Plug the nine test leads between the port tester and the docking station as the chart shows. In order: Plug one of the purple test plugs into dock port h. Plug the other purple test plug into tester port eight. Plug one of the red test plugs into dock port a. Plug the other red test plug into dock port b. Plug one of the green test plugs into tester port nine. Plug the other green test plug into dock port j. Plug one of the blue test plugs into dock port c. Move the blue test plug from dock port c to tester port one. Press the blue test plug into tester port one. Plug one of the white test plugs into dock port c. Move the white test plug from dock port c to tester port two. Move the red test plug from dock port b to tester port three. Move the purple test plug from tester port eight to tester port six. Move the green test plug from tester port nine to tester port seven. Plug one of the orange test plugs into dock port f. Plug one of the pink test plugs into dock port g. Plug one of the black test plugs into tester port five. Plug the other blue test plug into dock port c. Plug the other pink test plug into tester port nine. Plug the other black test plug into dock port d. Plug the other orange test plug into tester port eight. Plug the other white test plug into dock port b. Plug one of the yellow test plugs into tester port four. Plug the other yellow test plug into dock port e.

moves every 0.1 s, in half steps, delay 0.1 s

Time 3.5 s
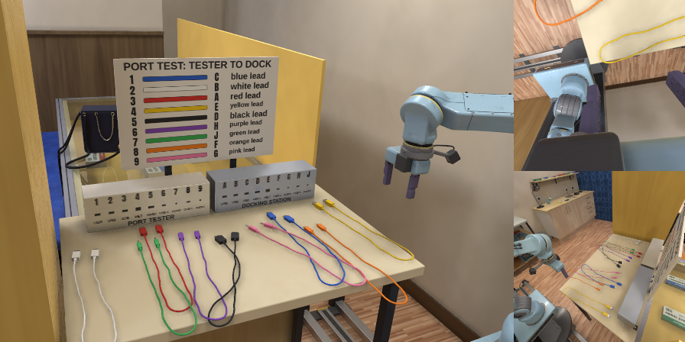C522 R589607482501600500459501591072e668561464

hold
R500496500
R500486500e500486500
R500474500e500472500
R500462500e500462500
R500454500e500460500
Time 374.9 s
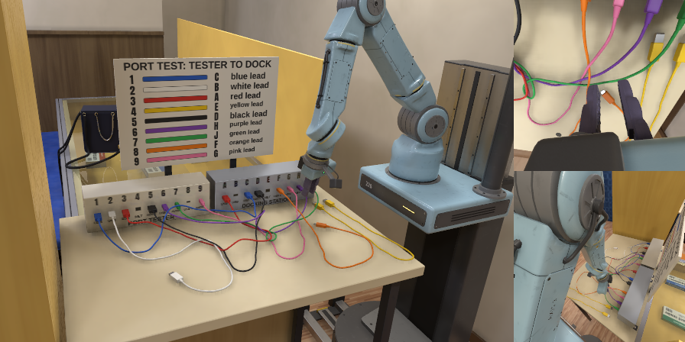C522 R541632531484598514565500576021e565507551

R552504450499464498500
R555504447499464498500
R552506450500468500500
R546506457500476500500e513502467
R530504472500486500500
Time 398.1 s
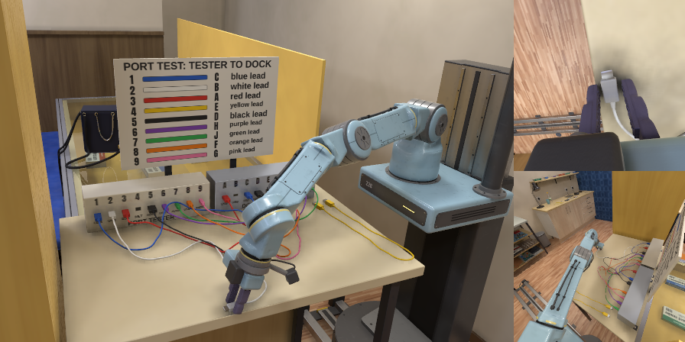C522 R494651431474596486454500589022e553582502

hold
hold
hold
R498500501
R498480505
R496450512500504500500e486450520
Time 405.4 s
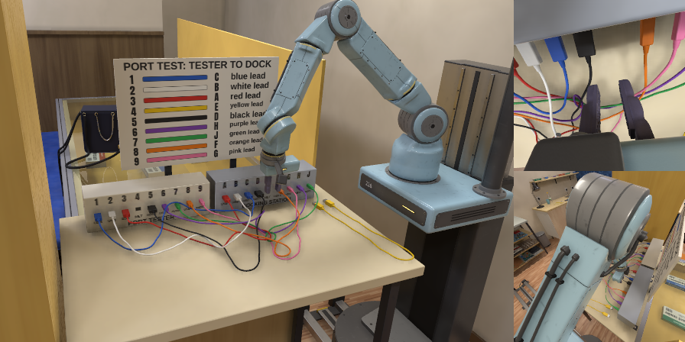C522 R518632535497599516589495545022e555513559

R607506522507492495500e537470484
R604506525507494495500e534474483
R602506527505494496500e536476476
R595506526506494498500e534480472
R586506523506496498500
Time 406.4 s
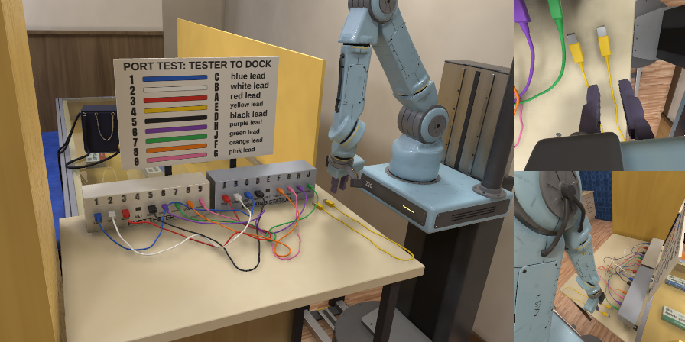C522 R561634546500597523584488552022e570504548

hold
R487516522502500499503
R478530543
R483540539
R495542521
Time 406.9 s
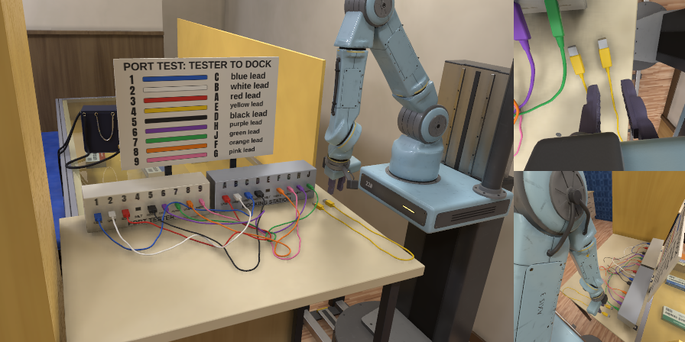C522 R558639552501597524584487552025e565509545

R501546513
R504540509501500497500e514552385
R503526503500500500500
R498518501
R497514499
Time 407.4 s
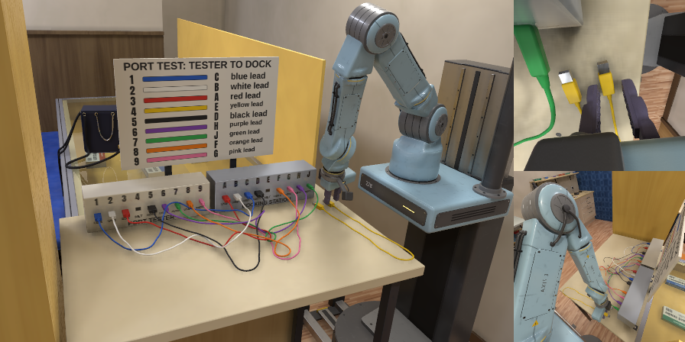C522 R558649555501597524584487552025e568522518

hold
R501502502
hold
hold
R500500500500500500475
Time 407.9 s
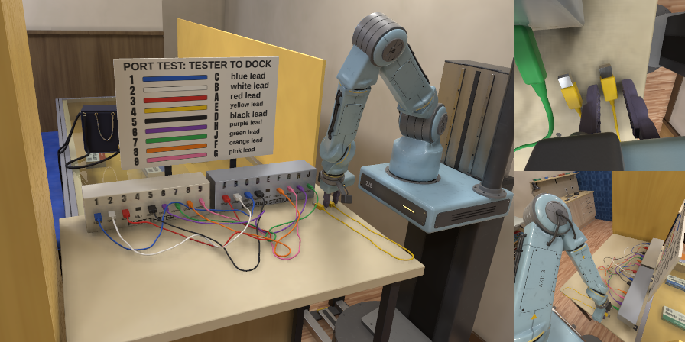C522 R558650555501597524584487552025e568524516

hold
hold
hold
hold
hold
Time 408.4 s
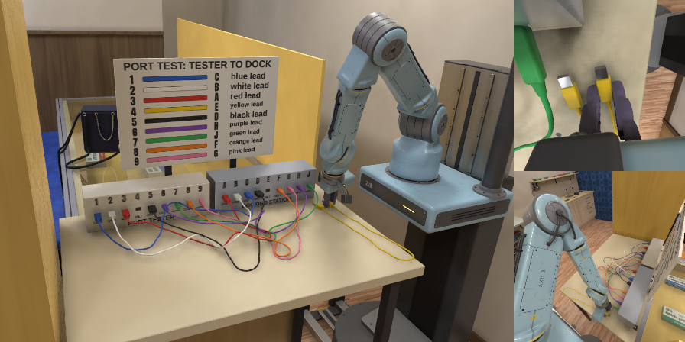C522 R558650555501597524584487552014e568524516

R501496497
R500484496
R502476493e478450590
R499472492e473446611
R498468490e486454597
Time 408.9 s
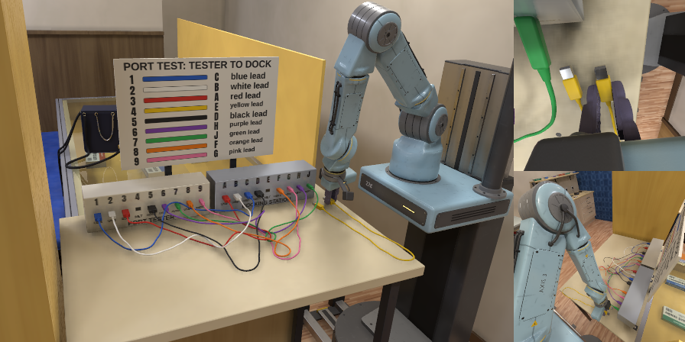C522 R558645553500597524584487552014e565515532

R497456482500502500500e507452587
R492436469501504502500e526444586
R483436455498506501500
R466454432498506501500
R444476419498506501500
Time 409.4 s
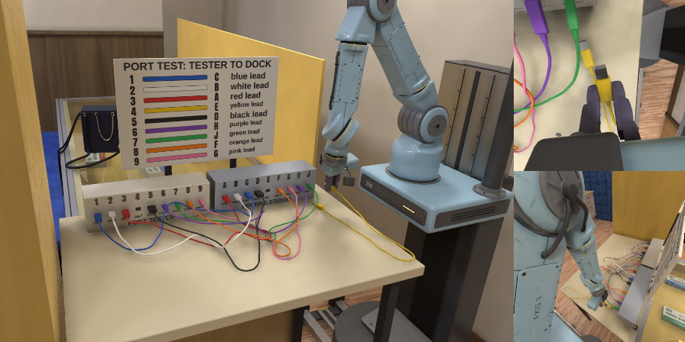C522 R554631543500597523586488549014e569503551

R430490422499508503500
R417498444497508503500
R406506478497506503500
R398512509499508503500e450534521
R398518530500508504500e449536528
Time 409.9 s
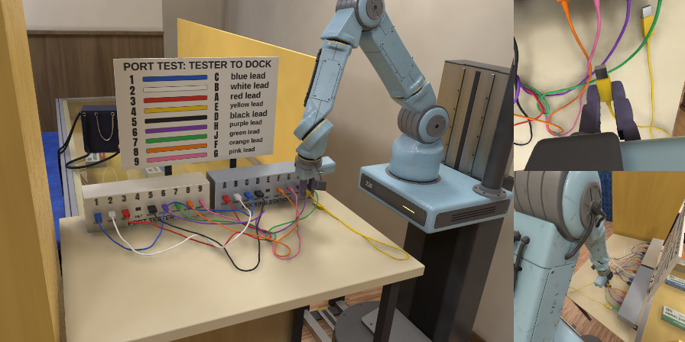C522 R531631531500598522590490543014e559511551

R411526542
R435534548499502503500
R459534545
R476524537
R485512527
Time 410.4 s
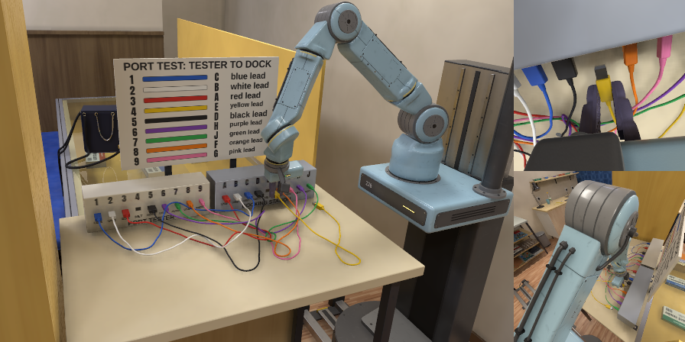C522 R515639542499598521591492540014e550519557

R494504513
hold
hold
R499502503496502506500
R499502503491502510500
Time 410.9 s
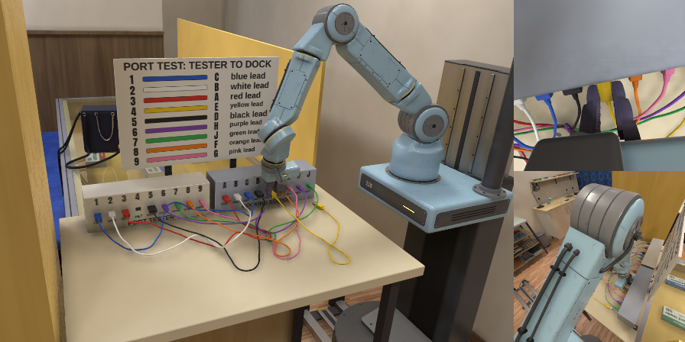C522 R514639544497598520591494540014e549519558

R499500503
R499500503499500503500
R498500505
R497500508
R495500510
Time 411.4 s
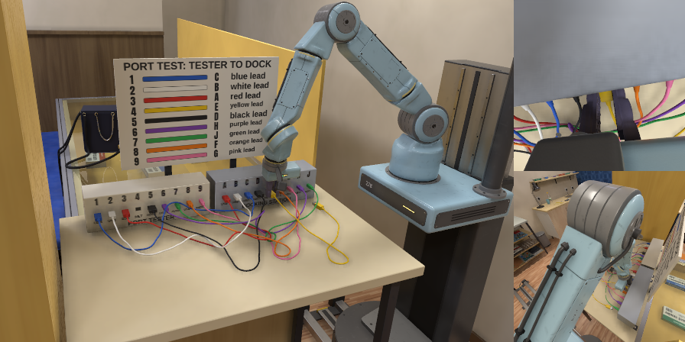C522 R513639545494598517592498540014e550518559

R495502510
hold
hold
hold
R500502504500500500514
R500502504500500500505
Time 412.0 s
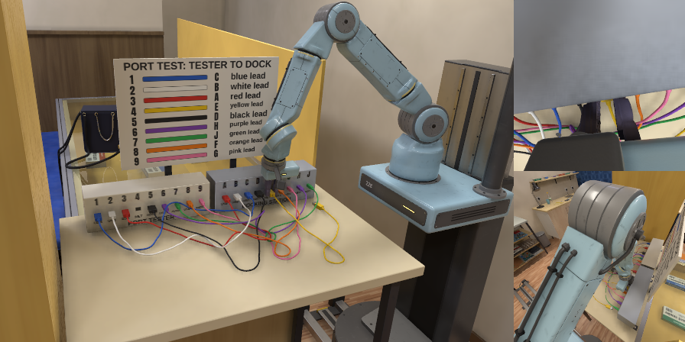C522 R513639546494598517592498540014e550518559

hold
hold
R499500498
R499498496
R502498489
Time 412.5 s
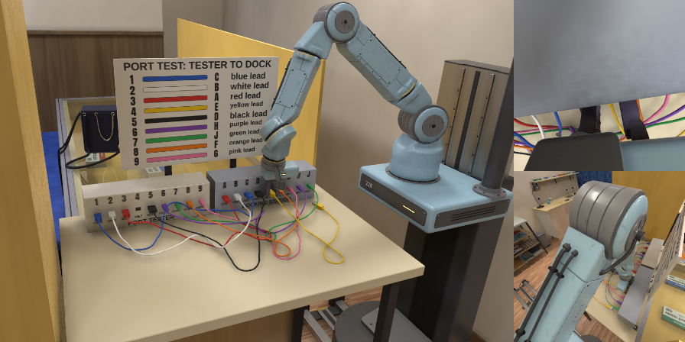C522 R512639546494598518592498540019e550518560

R507500478
R508500476497500508500
R504500483491502523500e526484462
R503498490491502527500e533482447
R503498490493500522500e530488444
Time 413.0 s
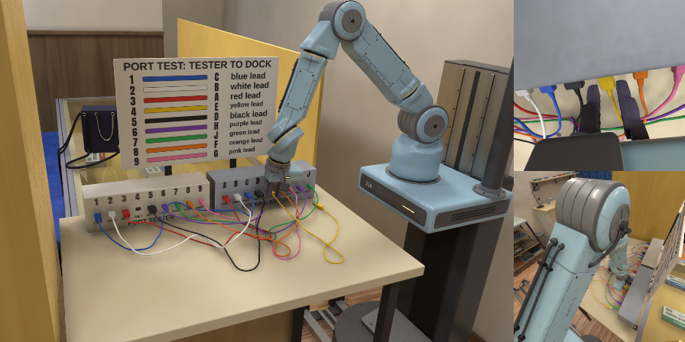C522 R514639542482597513591512539019e555516551

R503500492494500517500e529494440
R505502496495500515500
R504500494495500515500
R504500494494500513500
R502498495493500515500
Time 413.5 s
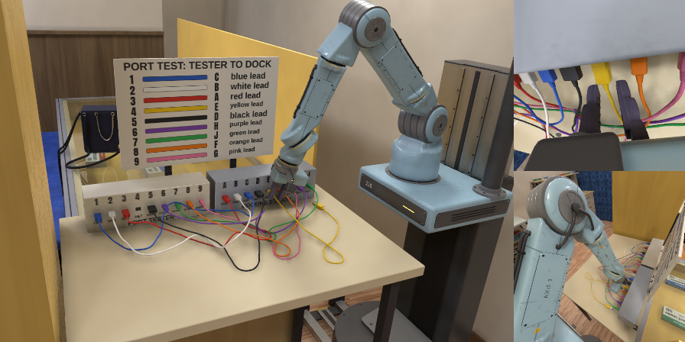C522 R515640540468595508589527538019e565517528

R497496499494500517500
R497496497495500521500
R497498499492502524500e530540433
R499498498491500527500e521536449
R500498500490500530500
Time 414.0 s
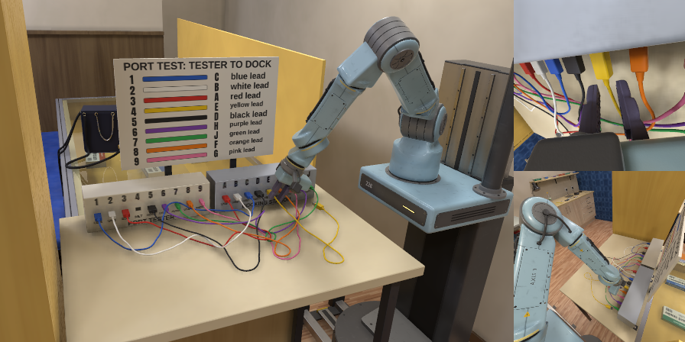C522 R515639540450587501581547535019e575527508

R500496500492500524500
hold
hold
hold
hold
R501504504501496502496
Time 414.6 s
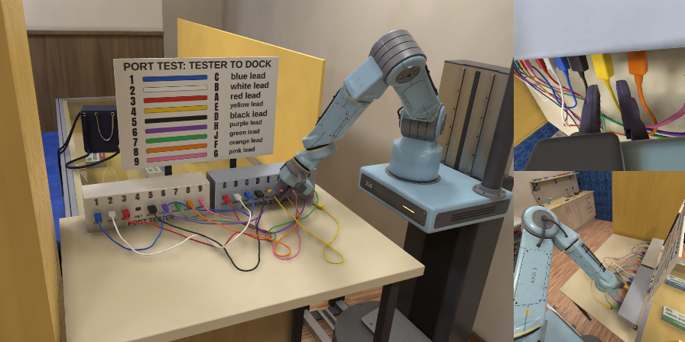C522 R514638540441581498576556533019e576532503

R503506507503494501500
R504506509502496499500
R504504509500498500500
hold
R501502502
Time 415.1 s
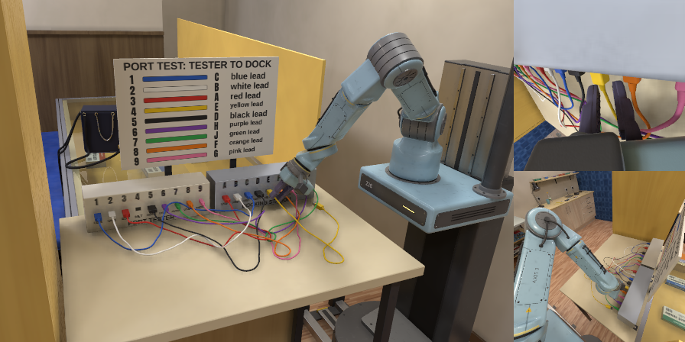C522 R515640542440580497574556536015e574534503

hold
hold
R500500500500500500485
hold
hold
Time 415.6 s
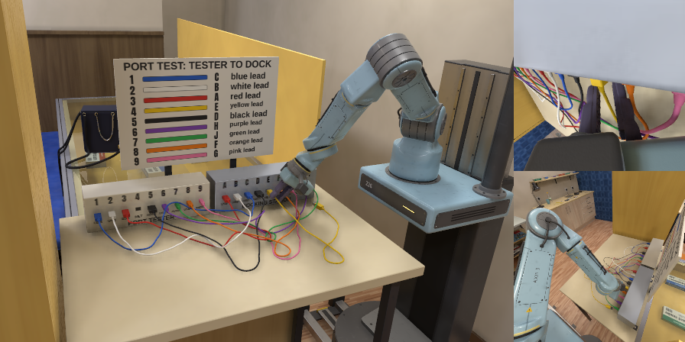C522 R515640542440580497574557536012e574534503

hold
hold
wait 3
R501500497
R502500495
R503500492
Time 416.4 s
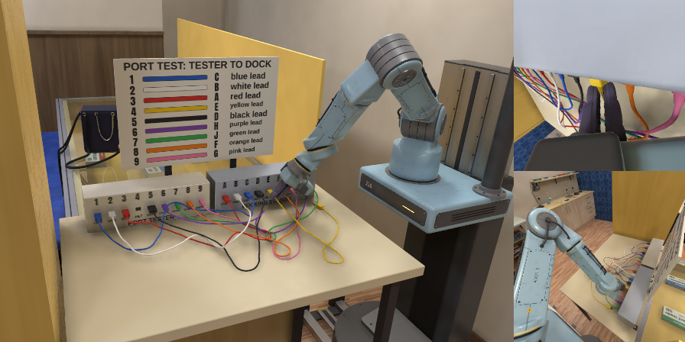C522 R515640542440580497574557536005e575534502

R505500490
hold
R501500497
hold
hold
R503484486
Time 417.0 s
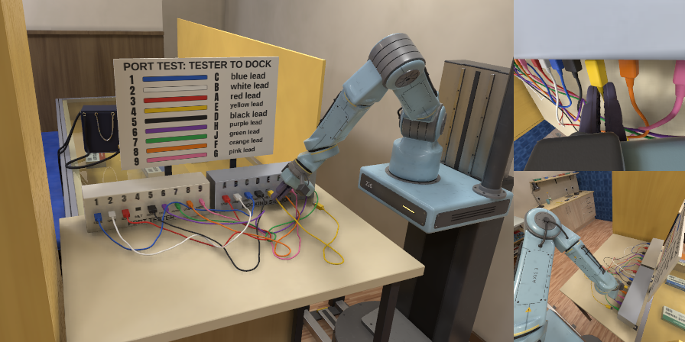C522 R516640540440580497574557536005e576534502

R507462474
R506434470e553432523
R503414473e562412540
R502402476e563402559
R502396478e563402577
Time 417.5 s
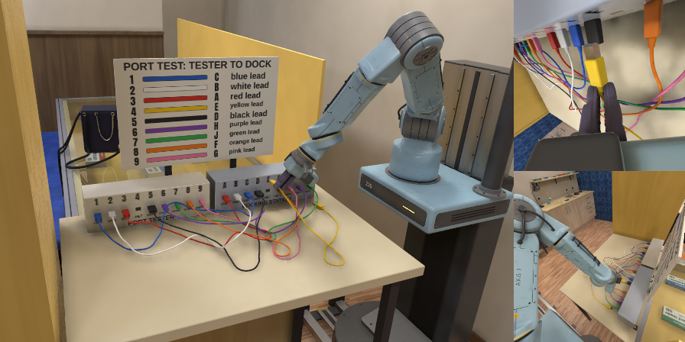C522 R517624534440580497574556536005e590514511

R500394478e562408590
R501396480500502500500e555418599
R500394478
R502396478
R501398480
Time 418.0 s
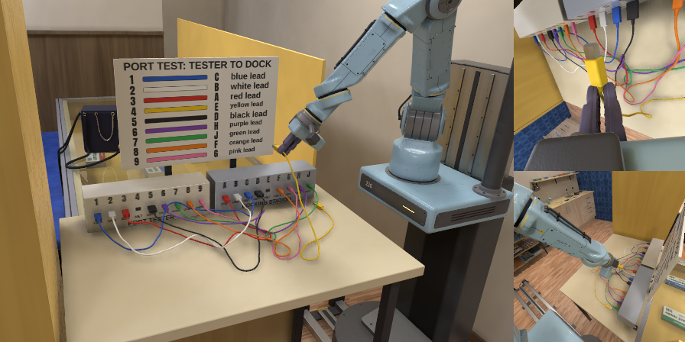C522 R518595528440580497574557536005e604492539

R500394478
R500394478500502500500
R497398475
R487402473
R474408471
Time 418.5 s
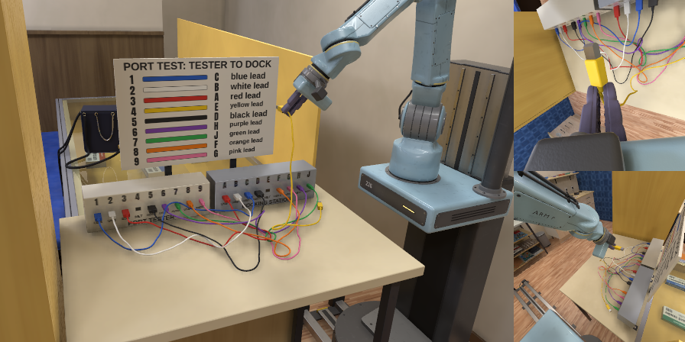C522 R518566521440580497575556535005e611486558

R457420465
R440436461498502501500
R423456461
R410476461500500500500
R404496461
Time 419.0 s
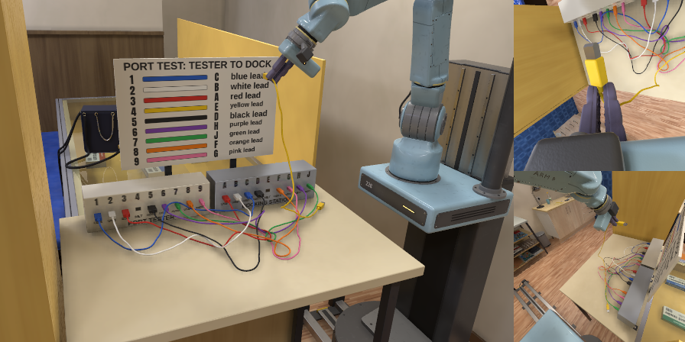C522 R502549511441581497575556534005e601490548

R400510463
R402518467e413548458
R403524469
R404534472499502503500
R406544472
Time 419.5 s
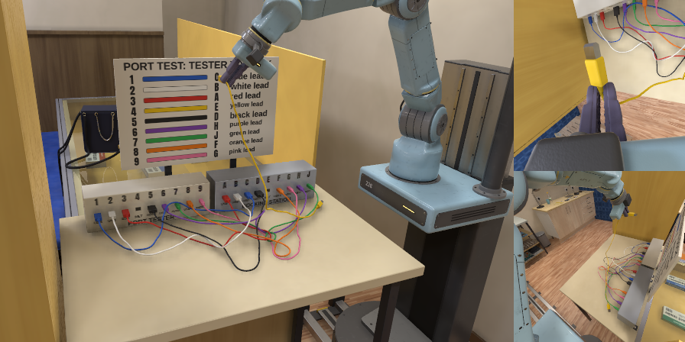C522 R475553501441581498576556534005e577505535

R414554477
R418564482
R428576485
R436586490
R450592498
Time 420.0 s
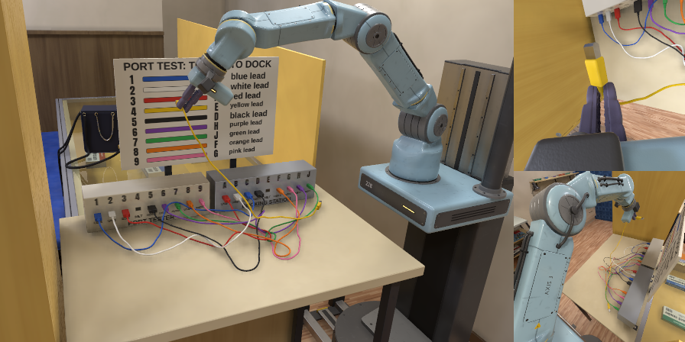C522 R454570495441581498576556533005e557525528

R458596503
R467602504
R473606508500502500500
R476604509
R476602511
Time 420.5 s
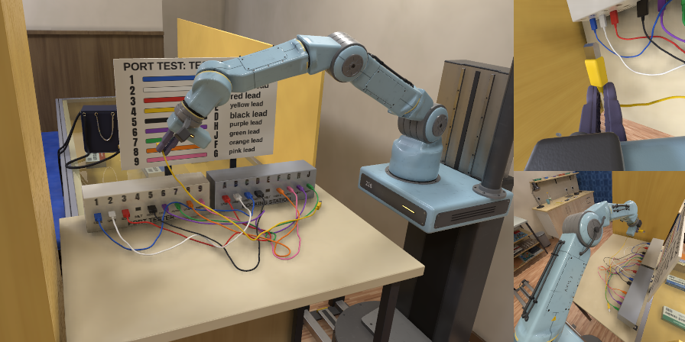C522 R444598497441581498576556532005e548540526

R478602510
R478604510
R475602507
R473598508
R468584506
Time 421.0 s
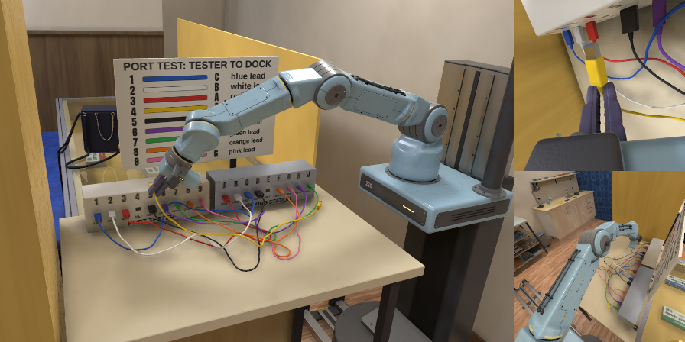C522 R437626499441581498576556532005e539560526

R462564502
R470544505
R480530510
R491512505
R497504503
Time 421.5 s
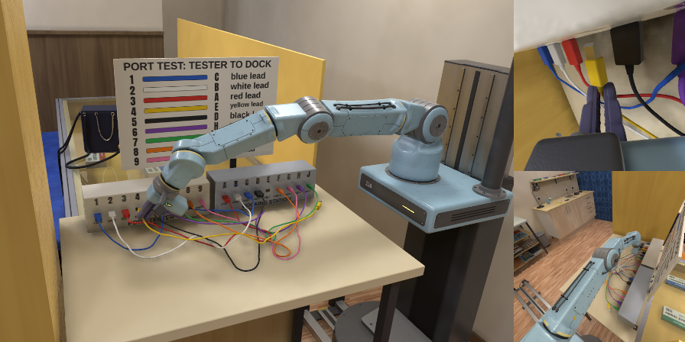C522 R430640501441581498576556532005e534578530

R500500500
hold
hold
hold
hold
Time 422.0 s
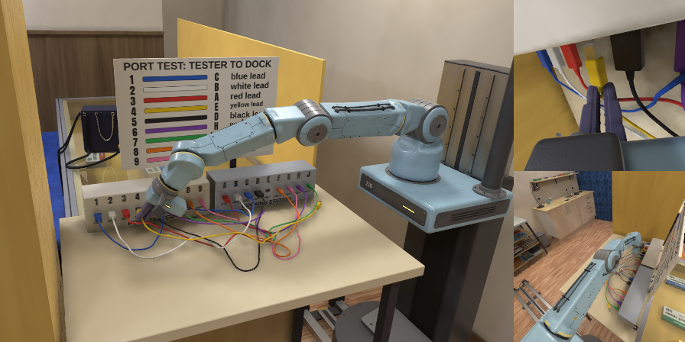C522 R429640501441581498576557532005e534578530

hold
R499502503
R496502506
R495502508
R495502510
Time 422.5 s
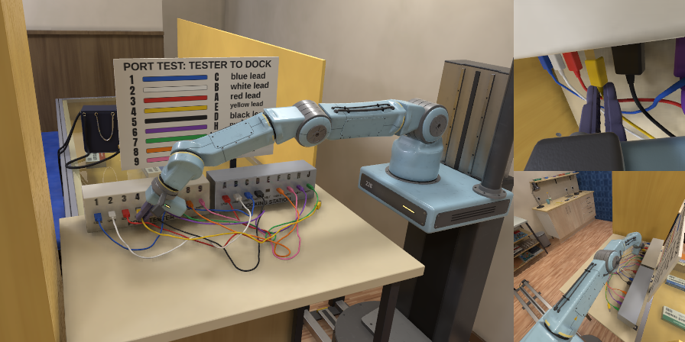C522 R429640502441581498576557532005e533579531

R495502510
R496500512
R495500510
hold
hold
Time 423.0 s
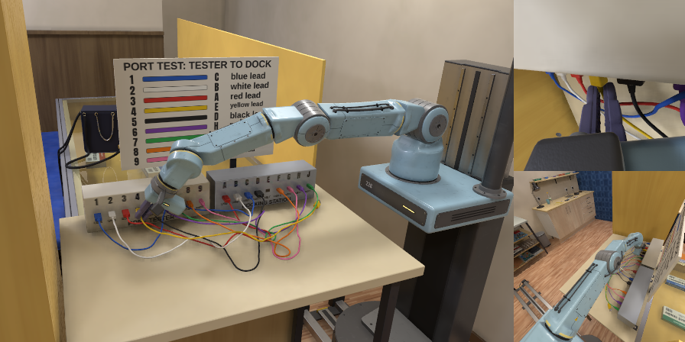C522 R428640503441581498576557532005e533579532

hold
hold
hold
R497500510
R494500513
R493500515
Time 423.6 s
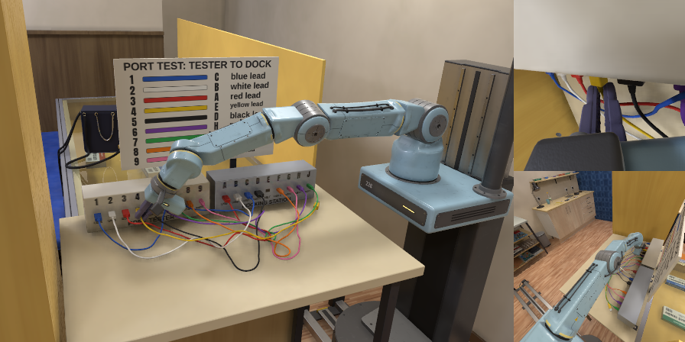C522 R428640504441581497576557532005e533579532

R492500518
R493500520
R493502520
R494500517
hold
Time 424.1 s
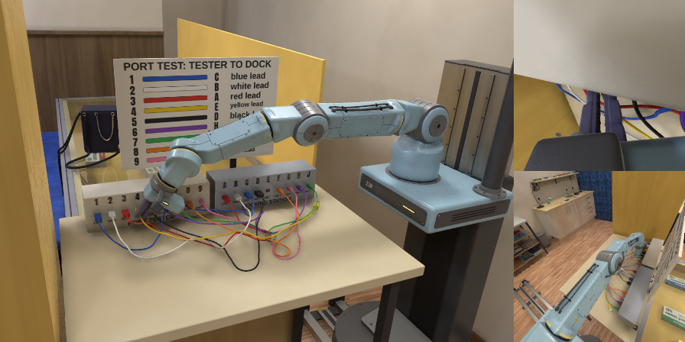C522 R427640505441581497576557532005e532579533

R497500508
R500500500
R502500499
hold
hold
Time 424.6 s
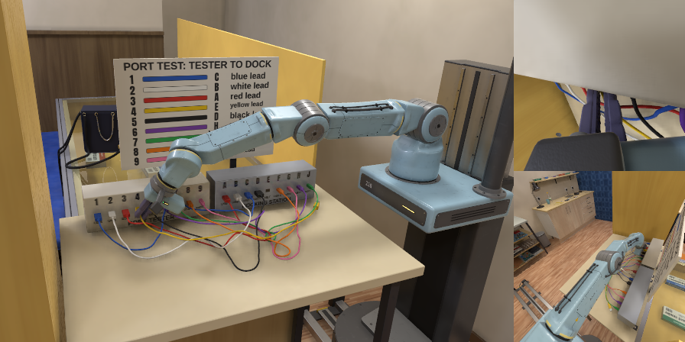C522 R427640505441581498576557532005e533579532

hold
R498500505
R495500510
R494500513
R494500513
R494500513
hold
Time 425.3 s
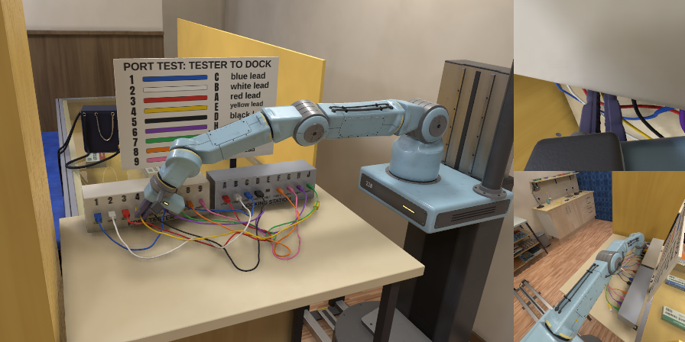C522 R427640505441581497576556532005e532579533

R498502505
R501502497
R501500497
hold
R500500500
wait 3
R501500497
hold
R502500495
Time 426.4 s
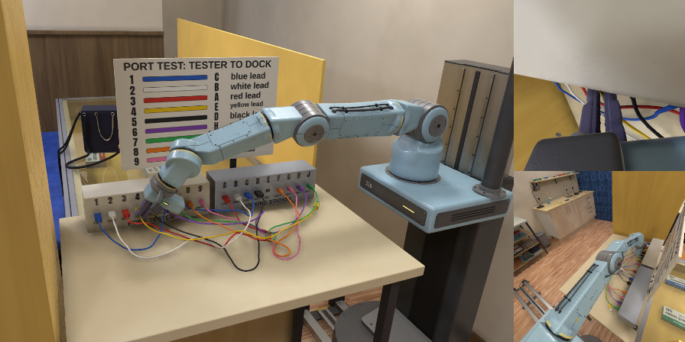C522 R427640505441580498576557532005e533580532

hold
hold
R500500496500500500514
R500500496500500500506
hold
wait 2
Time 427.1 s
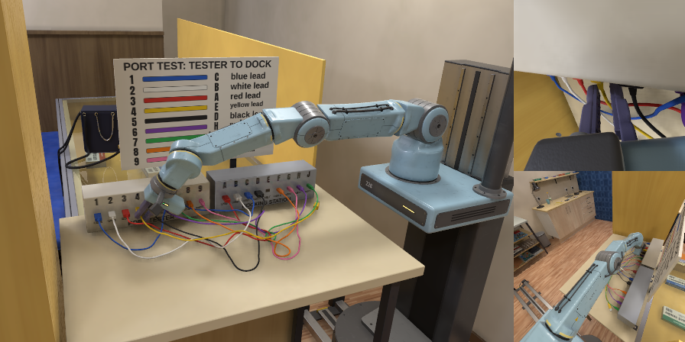C522 R428640504441581498576557532012e533580532

R497498499
R500492500
R507488502
R518472497
R526458495
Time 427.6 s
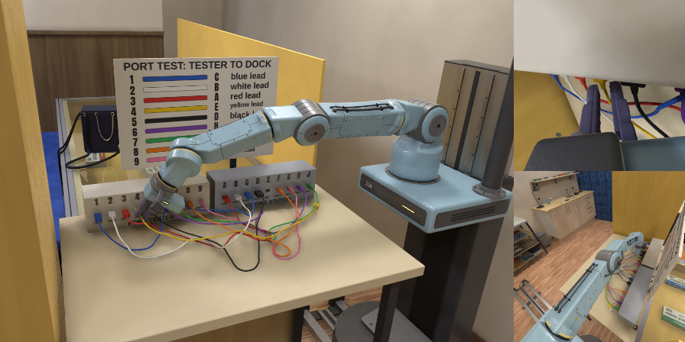C522 R429638504441580498576557532012e534574531

R523460493
R512478498
hold
hold
hold
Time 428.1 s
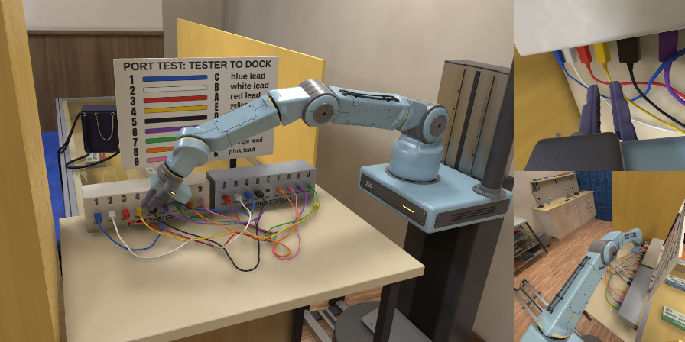C522 R432632503441580498576557532012e536565529

hold
hold
R498500501
hold
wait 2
R529500508499504496511
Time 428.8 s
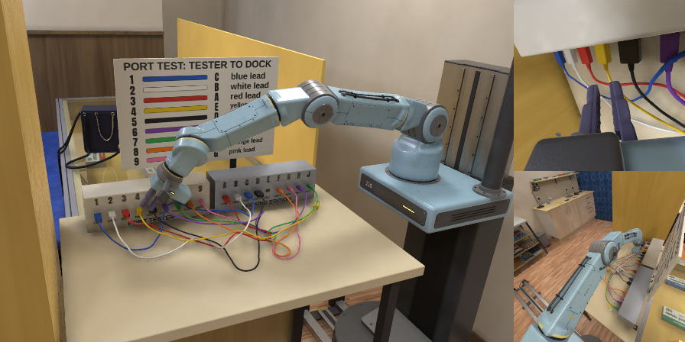C522 R432632503441580498576557532012e536566529

R560500518497510493500
R584494524498516490500e540408483
R596498528499520487500
R601500528499522485500
R603498529498524484500
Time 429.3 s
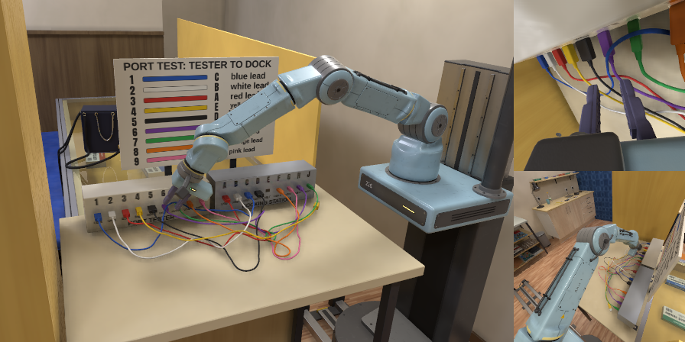C522 R451631509448585504584550522023e547543524

R601500530497526482500
R604502531499528479500
R602502532499528479500
R605504533499530479500
R603504534499530479500
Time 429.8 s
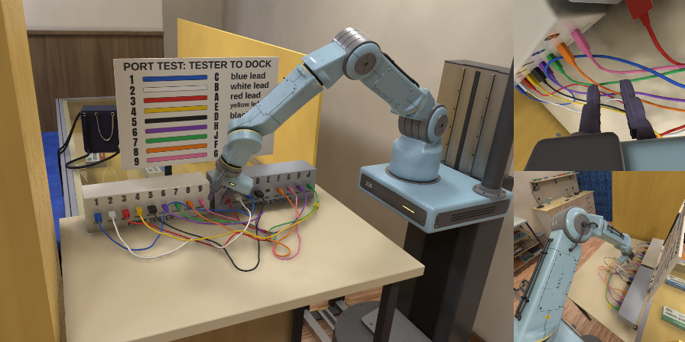C522 R479631518465593513593536499023e559529521

R600506533497528480500
R599508535497528480500e524464512
R603508534499530479500e522466513
R605508533499530479500e524470512
R603508534497526480500
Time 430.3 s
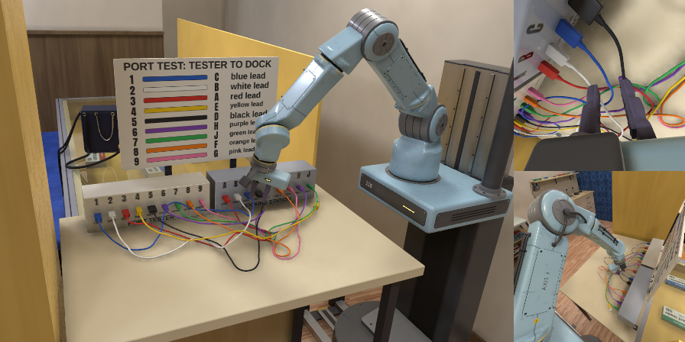C522 R507633527487597518594518472023e567519523

R603508534497524482500
R603506534498524484500
R595506530499522485500
R588506529499518485500
R571506522500512489500
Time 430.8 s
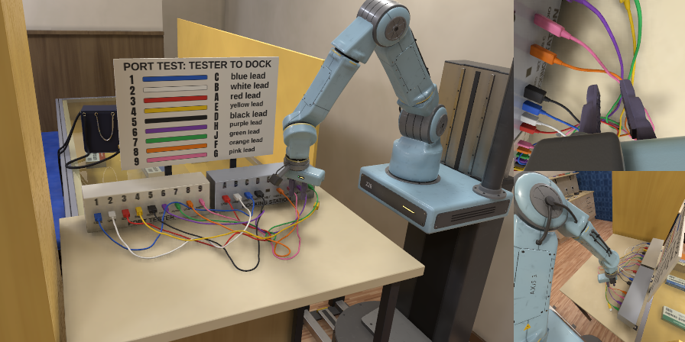C522 R534634537505598517588504452023e572512527

R553504516500510494500
R531502508
R510500503499502498500
hold
hold
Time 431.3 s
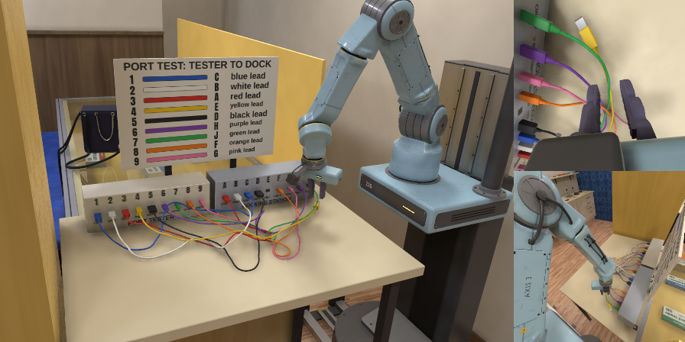C522 R544635540510598516585500447023e574511528

R500500500500500500477
hold
hold
hold
hold
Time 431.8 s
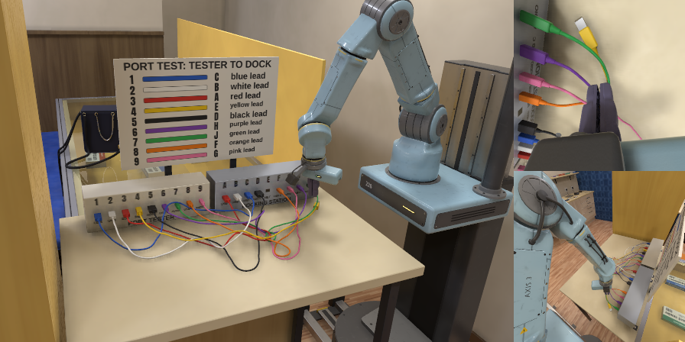C522 R544635540510598516585500447000e574511528

hold
R507502489503494501500
R523508466504486505500
R531522458505480507500
R523542476505482507500
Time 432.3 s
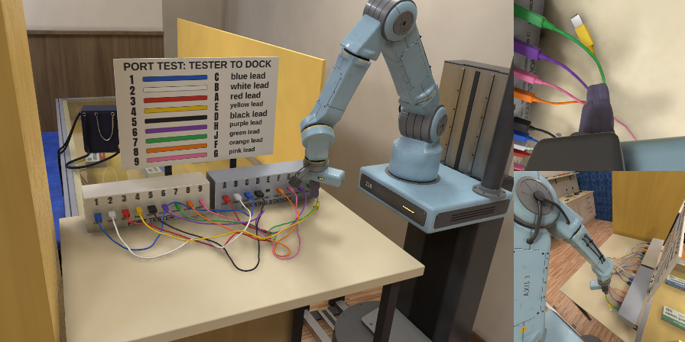C522 R547636535507598519588503453000e578512522

R510554498503490503500
R505550507501496502500
R493536511
R479518517
R474506516
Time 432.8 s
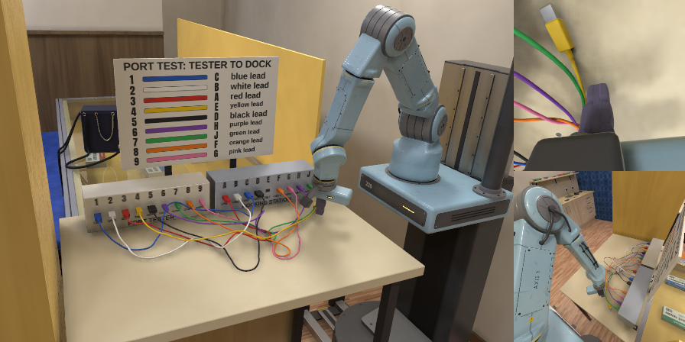C522 R548648536503598521591506460000e570520519

R485506510
R494508502
R500508500
R500506500
R500504500
